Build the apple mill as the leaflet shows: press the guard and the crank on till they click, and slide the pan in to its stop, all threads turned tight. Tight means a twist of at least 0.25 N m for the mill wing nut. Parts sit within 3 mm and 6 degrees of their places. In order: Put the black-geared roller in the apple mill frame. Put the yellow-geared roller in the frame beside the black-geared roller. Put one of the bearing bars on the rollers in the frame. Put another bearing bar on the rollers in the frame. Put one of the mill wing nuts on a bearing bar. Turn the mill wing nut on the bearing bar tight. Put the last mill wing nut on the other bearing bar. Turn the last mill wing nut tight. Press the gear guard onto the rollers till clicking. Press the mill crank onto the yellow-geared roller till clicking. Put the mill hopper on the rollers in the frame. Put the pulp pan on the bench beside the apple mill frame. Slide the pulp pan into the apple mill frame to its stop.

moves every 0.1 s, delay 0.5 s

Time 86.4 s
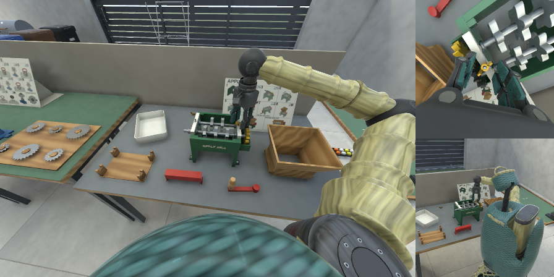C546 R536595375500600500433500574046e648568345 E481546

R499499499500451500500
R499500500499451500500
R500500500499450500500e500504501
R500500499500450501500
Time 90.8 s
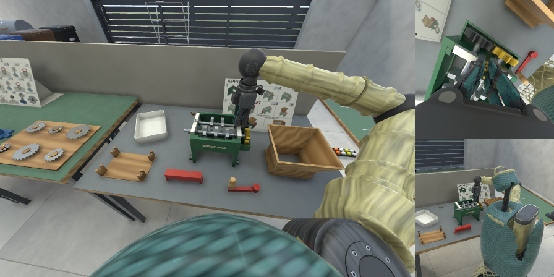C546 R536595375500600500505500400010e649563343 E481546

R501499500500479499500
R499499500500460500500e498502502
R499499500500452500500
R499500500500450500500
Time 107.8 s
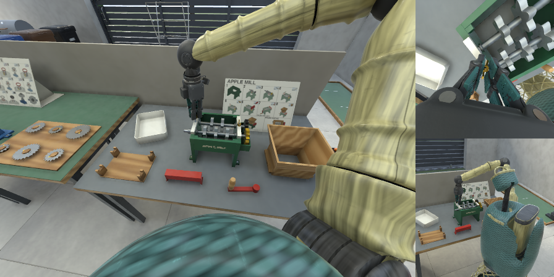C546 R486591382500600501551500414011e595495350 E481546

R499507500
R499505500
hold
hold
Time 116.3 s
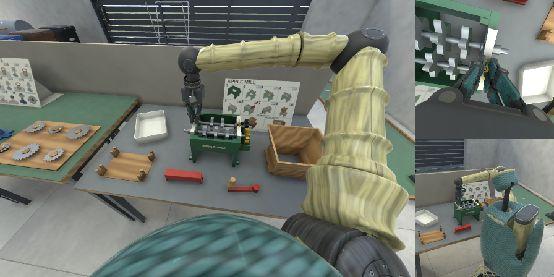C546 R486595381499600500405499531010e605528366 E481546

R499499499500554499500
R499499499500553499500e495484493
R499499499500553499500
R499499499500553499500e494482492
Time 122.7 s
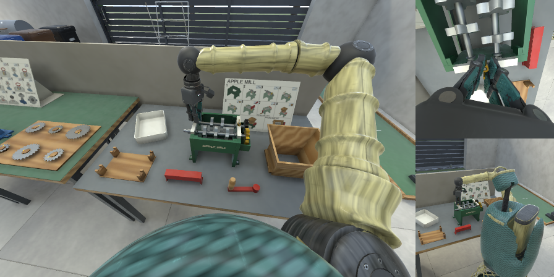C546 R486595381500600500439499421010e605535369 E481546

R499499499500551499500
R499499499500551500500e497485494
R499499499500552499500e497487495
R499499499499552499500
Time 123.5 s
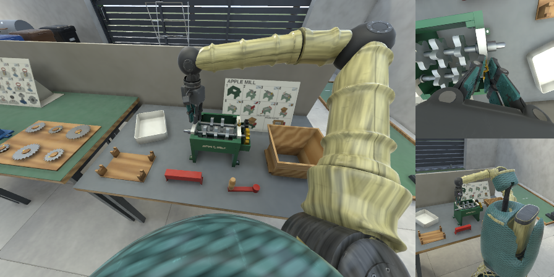C546 R486595381499600500420500560010e604524365 E481546

R499499499500553499500e495482492
R499499499500554499500
R499499499500554499500e493481491
R499499499499553499500
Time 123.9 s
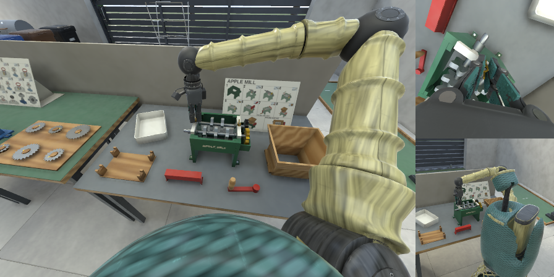C546 R486595381500600500486500599010e603517362 E481546

R499499499499553499500e491480490
R499499499500554499500
R499499499500553499500e489478488
R499499499499553499500
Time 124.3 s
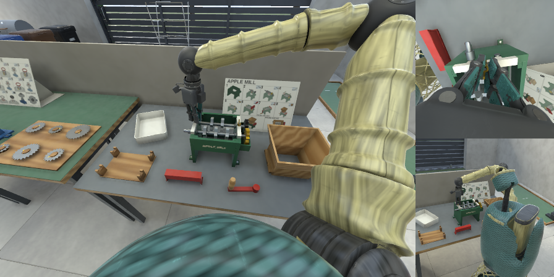C546 R486595381499600500562501578010e601510358 E481546

R499499499499554499500e486475486
R499499499500554499500e484475485
R499499499500554499500
R499499499499554499500e479473482
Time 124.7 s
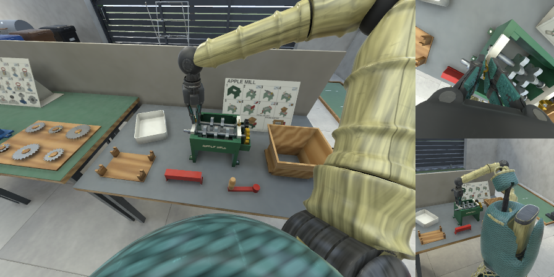C546 R486595381499600500600501508010e597500353 E481546

R499498499500554499500e478474482
R499498499500553499500
R499498500500547499500e475476480
R499498500500527499500
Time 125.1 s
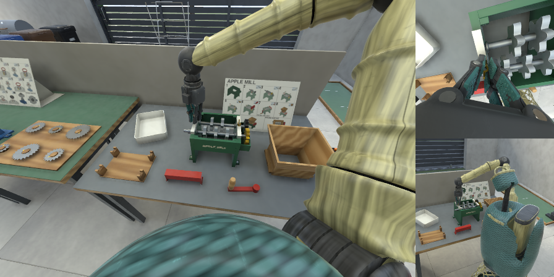C546 R486595381499600500575501433010e591490348 E481546

hold
hold
R500498500500499500536e496496497
R500498500500496500500e493493494
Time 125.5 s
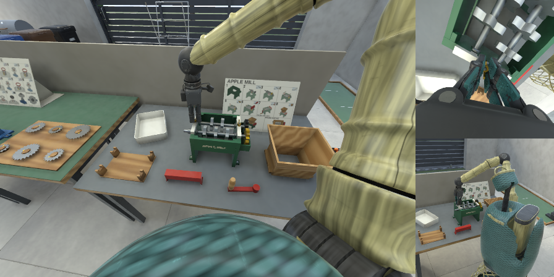C546 R485595381499600500503500400010e581478339 E481546

R499499499500480500500e499500501
R499501499500464500500
R501501500500455500500e522523519
R501500500500450500500
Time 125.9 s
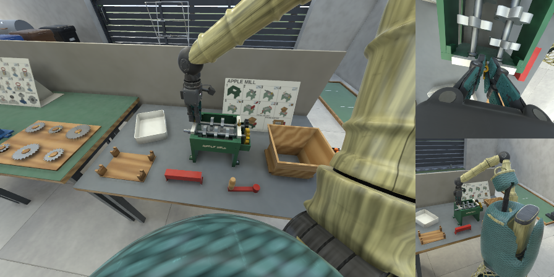C546 R485595381499600500479500402010e578475336 E481546

R500500500500448500500e524529522
R499500500500447500500
R499501500500447500500e519528520
R499500500500447500500
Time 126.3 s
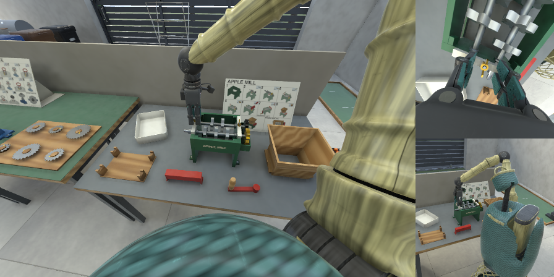C546 R485595381499600500507500400046e579476337 E481546

R500500500499447500500e516526516
R499500499499447501500
R500501499500448501500e512524513
R500500499500447500500
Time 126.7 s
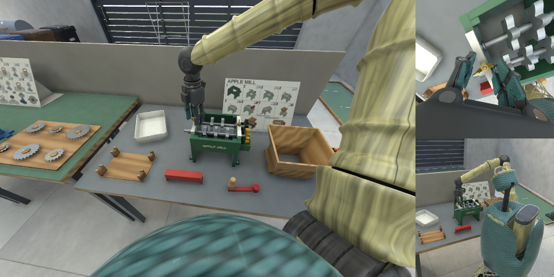C546 R486595381500600500575500434046e589487346 E481546

R499500500500447500500e509522512
R499500500500447501500
R500500500500447501500e508521510
R500499499500448500500
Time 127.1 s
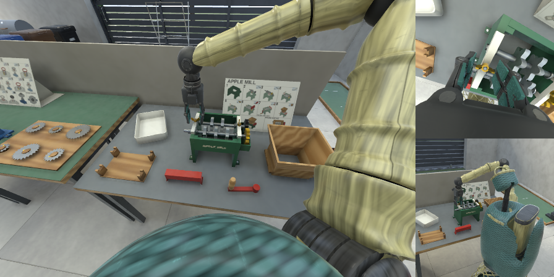C546 R485595381499600499600501509046e596499353 E481546

R499500499500447500500e505519509
R499501500500447501500
R500501500500447501500e505518508
R500499500500447500500
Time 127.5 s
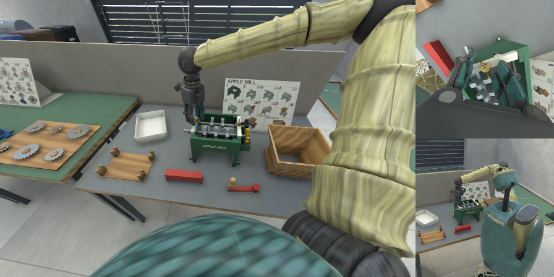C546 R486595381499600499562501579046e600508358 E481546

R499500499500447500500e502516507
R499500499500448501500
R500500500500448501500e503516506
R500500500500447500500
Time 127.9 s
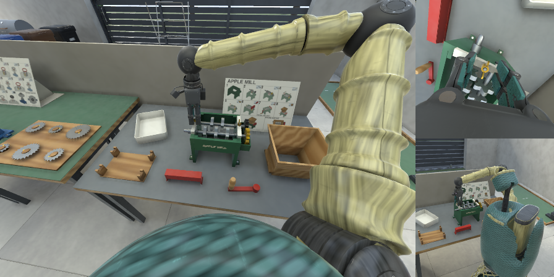C546 R486595381500600499486500599046e603516361 E481546

R499500500500447500500e501514506
R499500499500449501500
R500500500500450501500e502513505
R500500500500449500500
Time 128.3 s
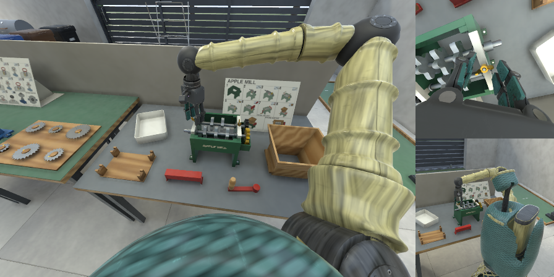C546 R486595381500600499419500559046e604523364 E481546

R499500500500449500500e501513505
R499500499500450501500
R500500500500458501460
R500500500500476500460e501506502
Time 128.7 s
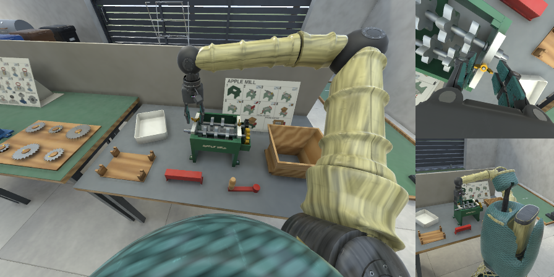C546 R486595381500600499401499484046e605529367 E481546

R499500499500501500460
R500500500500527500470
R499499499500544500500e498490497
R499499499500551499500
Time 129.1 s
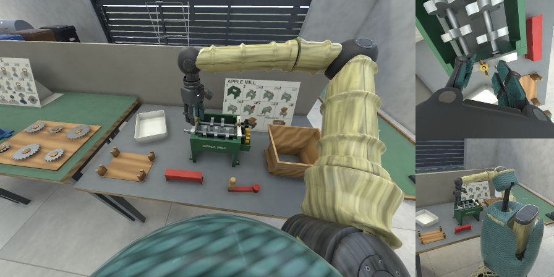C546 R485595381500600499441499420046e605534369 E481546

R499499499500552499500e498488496
R499499499500552499500
R499499499500551499500e498488496
R499499499500551499500
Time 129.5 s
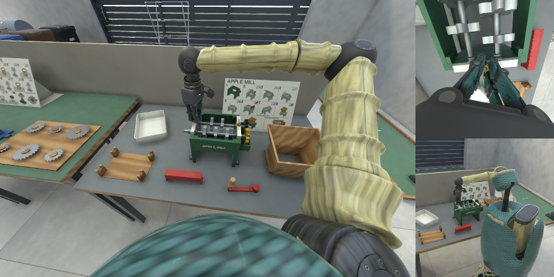C546 R486595381499600499443499418010e605534368 E481546

R499499499500551499500e497487496
R499499499500551499500
R499499499500551499500e497486495
R499499499500551499500
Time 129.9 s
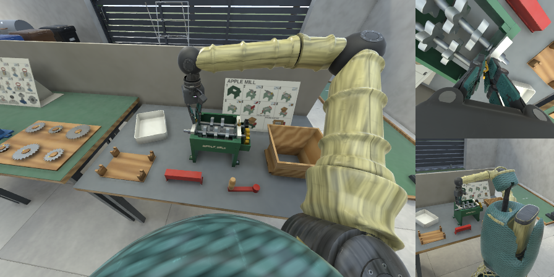C546 R486595381500600500402499481010e605529367 E481546

R499499499500551499500e496486494
R499499499500552499500
R499499499500553499500e495483493
R499499499500553499500
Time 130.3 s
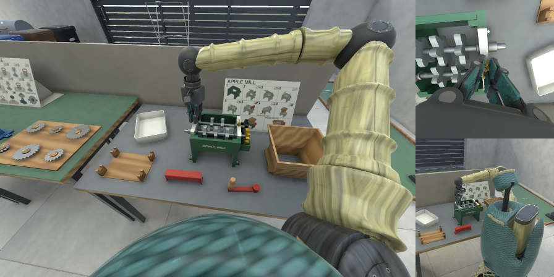C546 R486595381500600500417500555010e604523365 E481546

R499499499499553499500e494481492
R499499499499553499500e492483493
R499499499500553499500
R499499499500554499500e491480490
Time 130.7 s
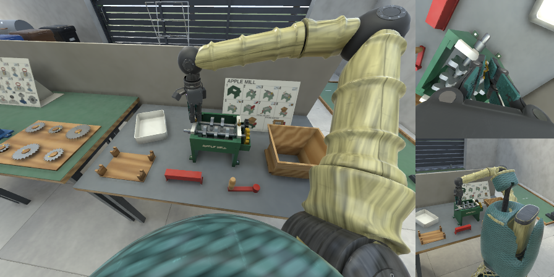C546 R486595381499600500480500598010e603517362 E481546

R499499499500554499500
R499499499499554499500e489478489
R499499499499554499500e488478489
R499499499499553499500
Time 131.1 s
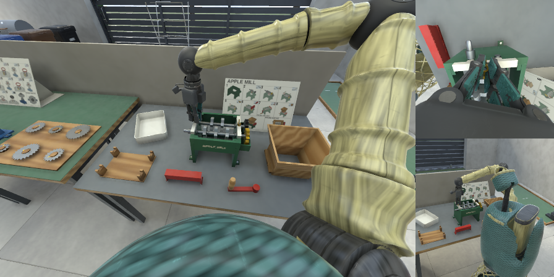C546 R486595381499600500557501582010e601509358 E481546

R499498499500553499500e485475485
R499498499500554499500
R499498499500554499500e481474483
R499498499500553499500
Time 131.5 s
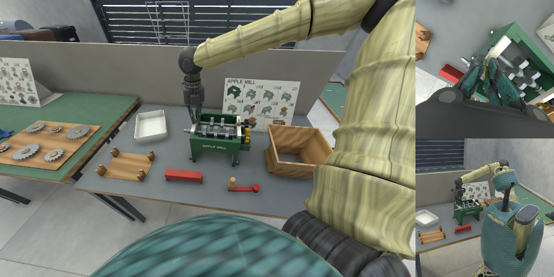C546 R486595381499600500599501515010e597500353 E481546

R499498499499553499500e476473480
R499498499499554499500e474473479
R499498500500553499500e472473477
R500498500500537499500
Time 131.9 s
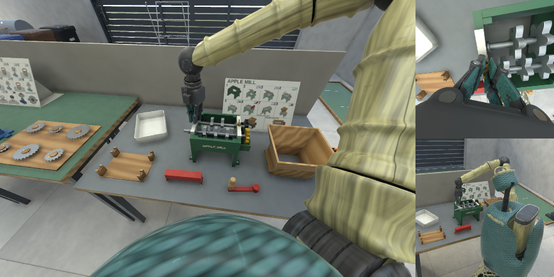C546 R485595381499600500579501438010e590489347 E481546

R500498500500515499500
R500498500500503499500
hold
R499498500500500499536
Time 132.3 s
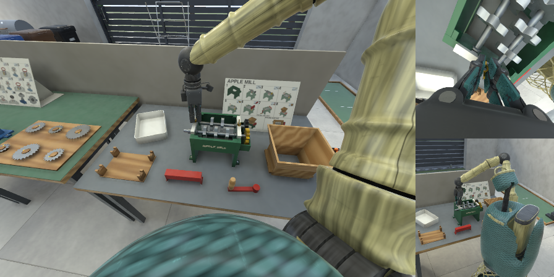C546 R485595381499600499509500400010e581478338 E481546

hold
R500498499500498500500e495495496
R500500499500485500500e497497497
R500500499500468500500
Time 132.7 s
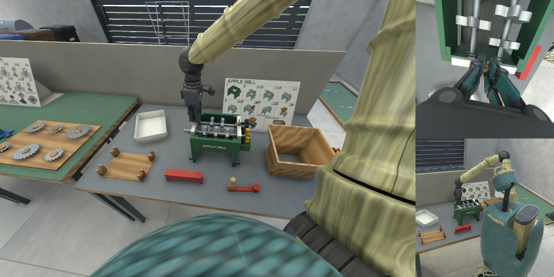C546 R486595381499600500476499403010e575473334 E481546

R500500500500457500500e522519518
R500501501500451500500e527525523
R500501500500448500500
R499500499500447501500e525528521
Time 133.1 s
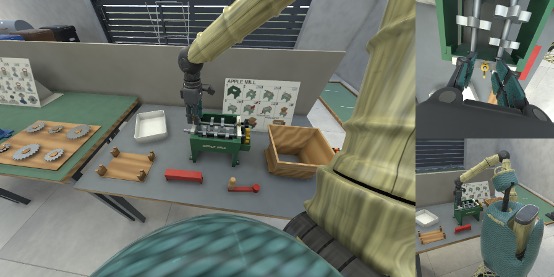C546 R485595381499600500477499403046e574472333 E481546

R499500499500448501500e524529521
R500501500500448500500e519528519
R500500500500447500500
R499499500500447500500e515525515
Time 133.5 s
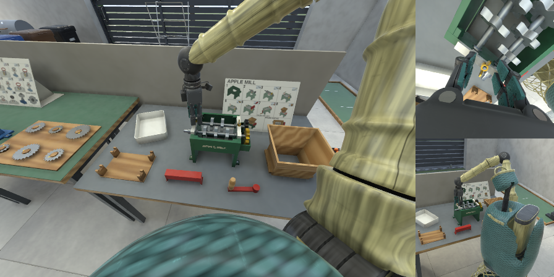C546 R485595381500600500536500407046e581478339 E481546

R499500499500447500500
R500501500500447501500e512525514
R499500500499447501500
R500500500500447500500e509523513
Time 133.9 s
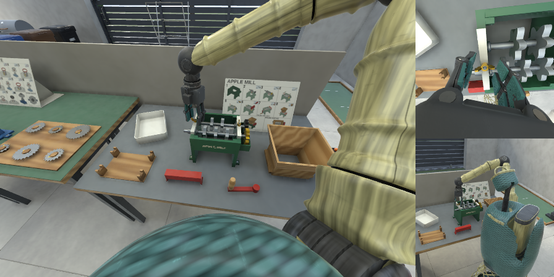C546 R485595381499600500592500461046e591490348 E481546

R499500500500447500500
R499500499500447500500e507520510
R500500499500447501500
R500500499500447501500e506520509
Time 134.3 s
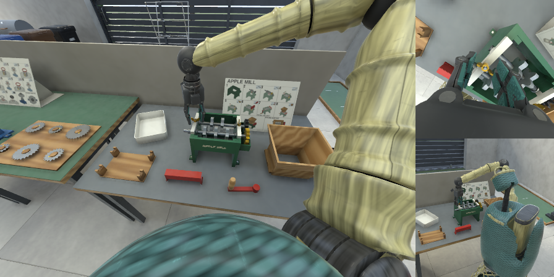C546 R486595381499600500592501539046e597501354 E481546

R499500500500447500500
R499500500500447500500e504517508
R499500499500447501500
R501501500500448501500e504516506
